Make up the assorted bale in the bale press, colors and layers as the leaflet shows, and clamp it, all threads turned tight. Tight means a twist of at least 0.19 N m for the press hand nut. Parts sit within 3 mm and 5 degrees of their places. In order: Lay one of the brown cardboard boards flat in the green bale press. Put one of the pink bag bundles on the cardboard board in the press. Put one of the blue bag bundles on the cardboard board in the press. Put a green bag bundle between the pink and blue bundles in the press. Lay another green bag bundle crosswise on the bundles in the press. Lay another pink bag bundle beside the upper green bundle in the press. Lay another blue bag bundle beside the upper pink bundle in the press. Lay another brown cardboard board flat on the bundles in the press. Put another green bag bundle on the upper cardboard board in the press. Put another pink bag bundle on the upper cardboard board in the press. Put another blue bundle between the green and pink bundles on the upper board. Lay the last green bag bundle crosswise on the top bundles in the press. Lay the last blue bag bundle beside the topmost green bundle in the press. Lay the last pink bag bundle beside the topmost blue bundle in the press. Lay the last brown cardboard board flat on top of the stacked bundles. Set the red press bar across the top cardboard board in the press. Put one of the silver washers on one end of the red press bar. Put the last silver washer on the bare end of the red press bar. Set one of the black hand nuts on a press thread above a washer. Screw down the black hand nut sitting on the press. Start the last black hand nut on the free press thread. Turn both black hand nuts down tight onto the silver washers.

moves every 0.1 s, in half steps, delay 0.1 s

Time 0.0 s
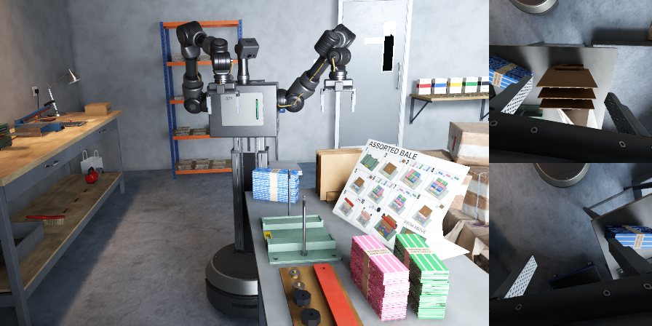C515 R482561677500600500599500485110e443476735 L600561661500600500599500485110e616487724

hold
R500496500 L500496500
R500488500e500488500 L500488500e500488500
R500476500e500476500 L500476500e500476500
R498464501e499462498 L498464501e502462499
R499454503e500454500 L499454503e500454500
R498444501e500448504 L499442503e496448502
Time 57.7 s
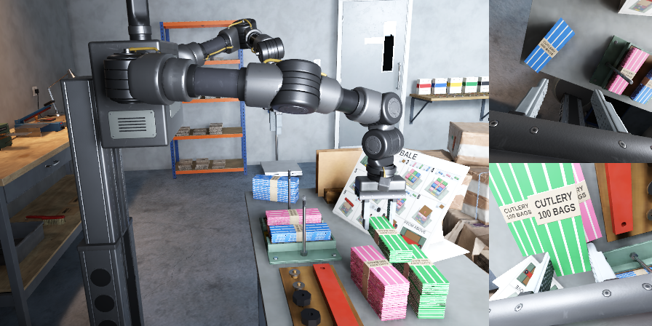C515 R584607484500600500400500498048e531516463 L532571618500600500521500402067e506480669

R421446575501446502500e492438475
R417446577499442503500e495434489
R411452578499440503500e497440504
R407460582501438502500e501450520
R403476584501438502500
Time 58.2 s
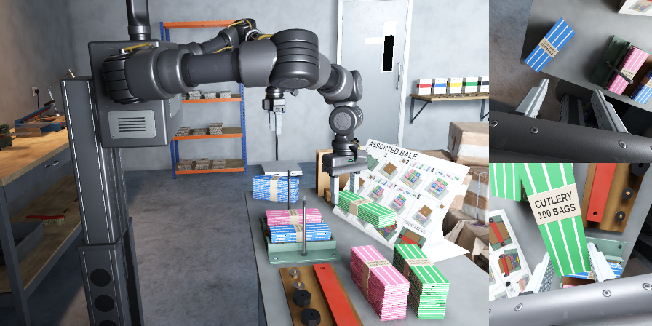C515 R566594501501600500411501455048e529502458 L532571618500600500521500402067e506480669

R406486585500436500500
R407496586498436501500
R408498588498436501500
R405498587499436503500
R404496586500434500500
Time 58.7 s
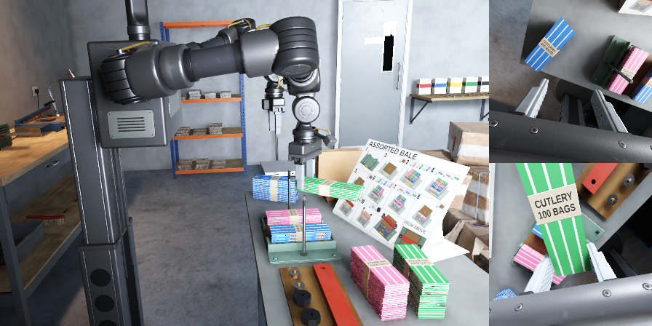C515 R544591522500600500445500417048e531497468 L532571618500600500521500402067e506480669

R404496586500436500500
R408500584500438500500e503492592
R420518573501446502500e501506587
R437542558501456502500
R461578535500474500500
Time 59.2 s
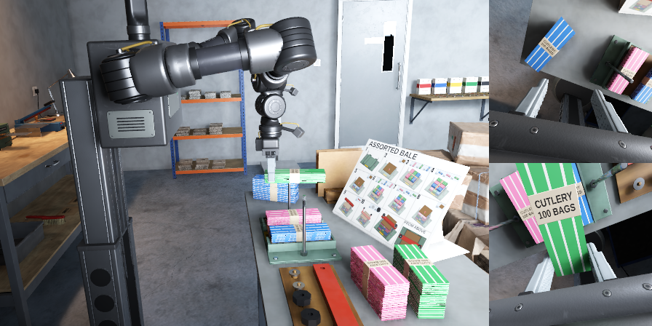C515 R522592542500600500494500400048e532496488 L532571618500600500521500402067e506480669

R485606514
R497622499
R501622497
R501602497
R500574500
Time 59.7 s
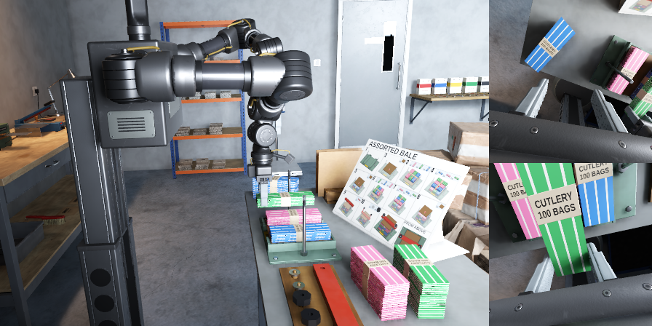C515 R517616546500600499506499400048e533516497 L532571618500600500521500402067e506480669

R500538500
hold
hold
hold
hold
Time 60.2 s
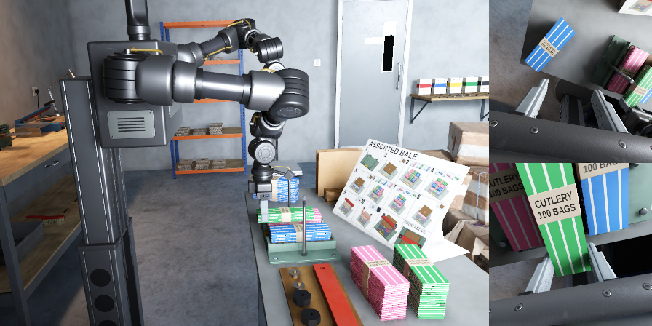C515 R517626546500600500505500400048e532524497 L532571618500600500521500402067e506480669

R500514500501500502500
R499530498
R499540498
R499538498
R500530500
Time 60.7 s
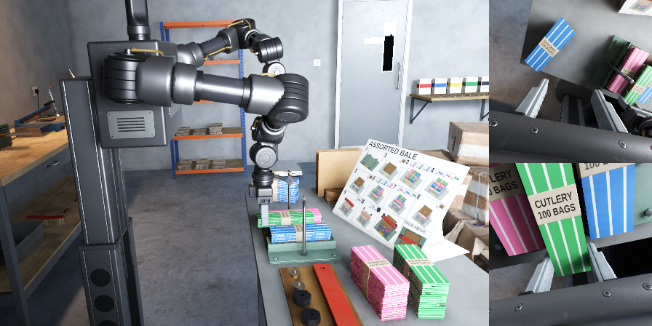C515 R517630546499600500505500400048e531528497 L532571618500600500521500402067e506480669

R498520501
R500508500
hold
R500502500
hold
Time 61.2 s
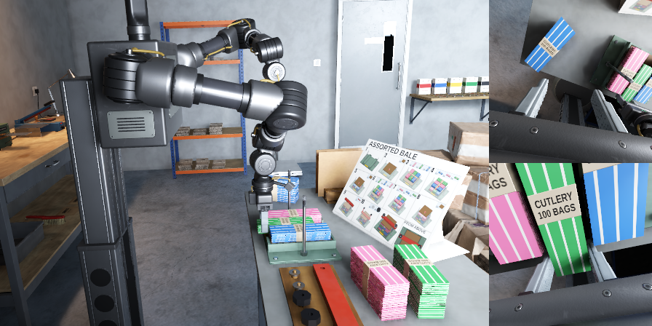C515 R517635546500600500505500400048e530531497 L532571618500600500521500402067e506480669

hold
R500502500501500502516
hold
hold
hold
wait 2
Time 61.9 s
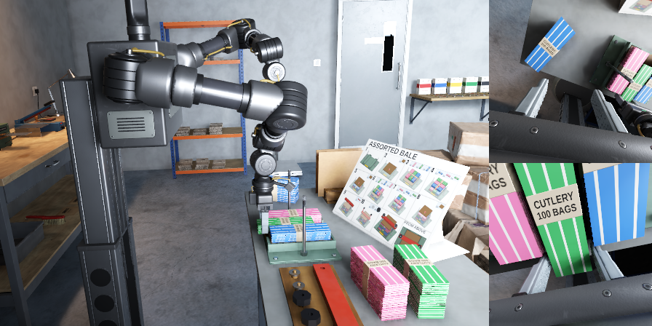C515 R517635546499600500505500400064e530531497 L532571618500600500521500402067e506480669

R488500499
R470498497499500498500
R454498498
R452498497
R463500498
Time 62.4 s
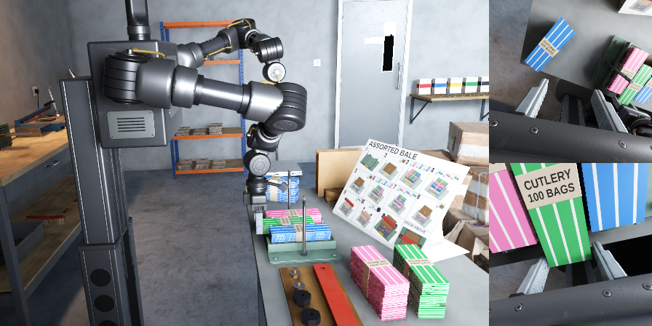C515 R511635546500600500505500400064e530532498 L532571618500600500521500402067e506480669

R481500498
hold
hold
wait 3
R498500501
hold
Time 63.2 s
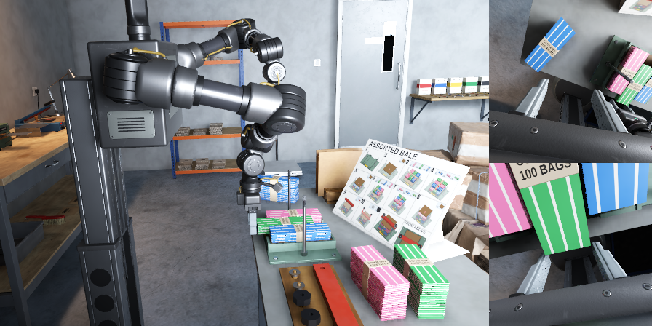C515 R507635545500600500505500400064e530533499 L532571618500600500521500402067e506480669

hold
hold
R499500498502500499462
hold
hold
R500500500
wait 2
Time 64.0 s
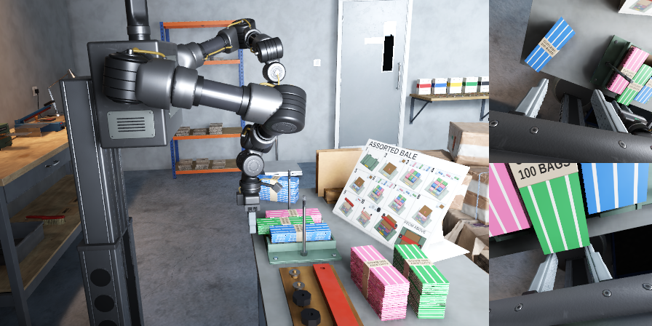C515 R507635545500600501505501400035e530533498 L532571618500600500521500402067e506480669

hold
hold
R509500500
R525500501
R539500503
R544500503
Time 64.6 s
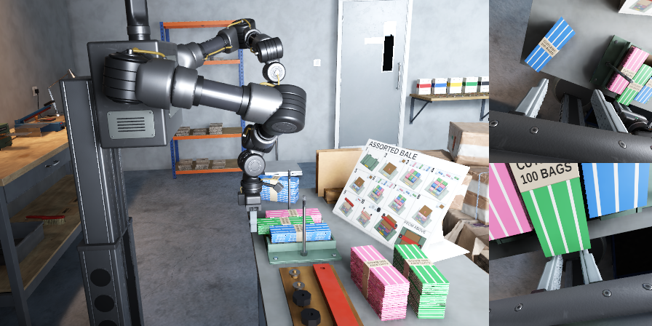C515 R509635545500600501505501400026e530533498 L532571618500600500521500402067e506480669

R538500501
R529500499
R518500500
hold
hold
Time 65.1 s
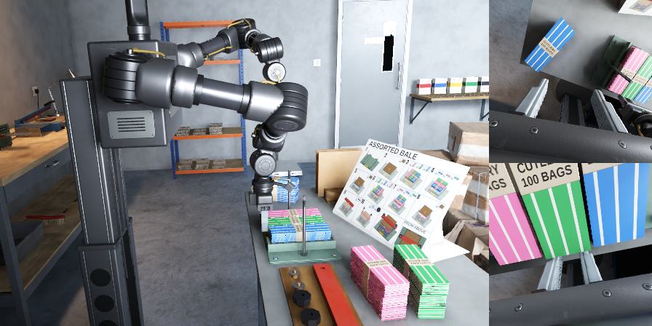C515 R517635546500600501505501400026e530532496 L532571618500600500521500402067e506480669

hold
R493476499500500500540
R490448494500504500500
R503420479499512498500
R521406461500522500500
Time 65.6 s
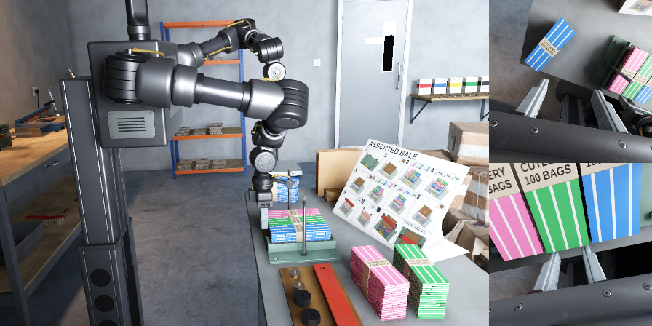C515 R517631546500600501505501400040e531529496 L532571618500600500521500402067e506480669

R537400448500530500500e513418436
R545396442498534501500e508412431
R547396441498534501500e501412430
R549398442500534500500e495416427
R555410435500538500500
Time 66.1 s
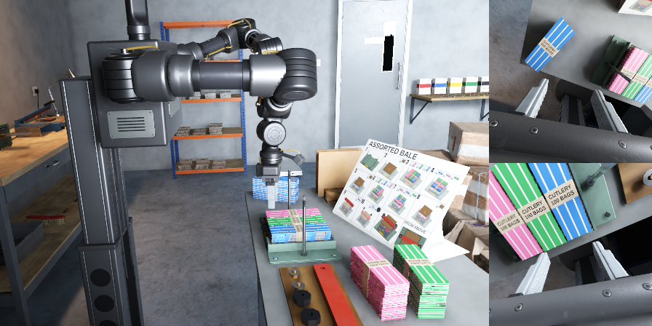C515 R524607534501600500481500402066e533510481 L532571617500600500521500402067e506480669

R561424425500546500500
R570454412499552503500
R578480405501556502500
R581502402500558500500
R581516402500558500500
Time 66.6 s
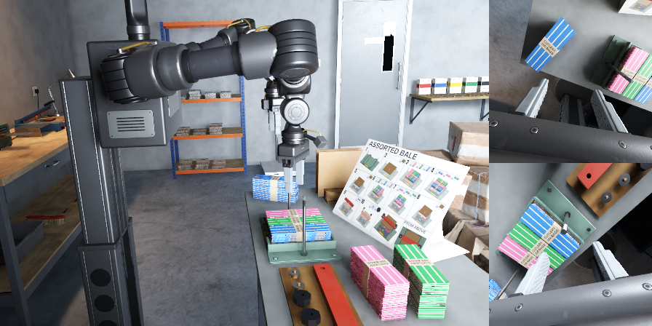C515 R540592516500600500446500416066e530499461 L532571618500600500521500402067e506480669

R576530406498556501500
R576540406499554498500e487526460
R575548409499554498500
R575552409499552498500
R575554409499554498500
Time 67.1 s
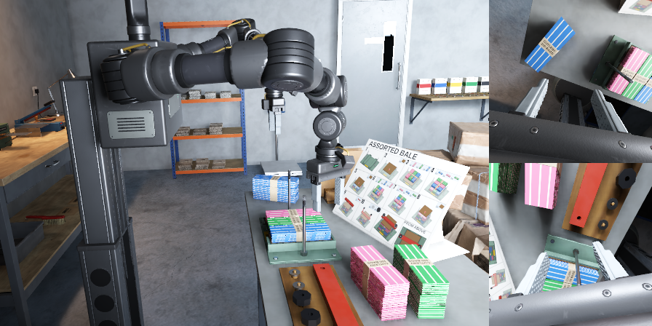C515 R558599493500600500414500449066e526504448 L532571618500600500521500402067e506480669

R574552410499554498500
R573550413499552498500
R568548417499550498500
R555540435499540498500
R539528454499528498500
